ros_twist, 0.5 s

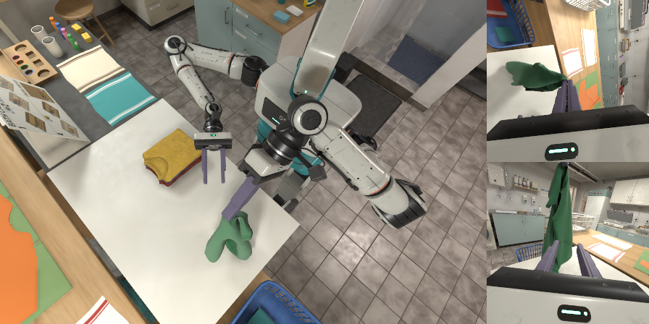R 446 -34 236, 66 75 -8, 75 -66 0, 46. L 528 121 461, 72 0 -70, 70 -7 71, 2. Base. Camera 624 208 980, -35 -27 -90, -70 71 7

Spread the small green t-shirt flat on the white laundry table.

right_twist: {linear: {x: 0.044, y: 0.075, z: -0.023}, angular: {x: -0.01, y: 0.01, z: -0.51}}
right_gripper: {position: 0.041}
left_twist: {linear: {x: 0.054, y: -0.018, z: 0.012}, angular: {x: -0.02, y: -0.03, z: 0.02}}
left_gripper: {position: 0.003}
cmd_vel: {linear: {x: 0.000, y: 0.000}, angular: {z: 0.000}}
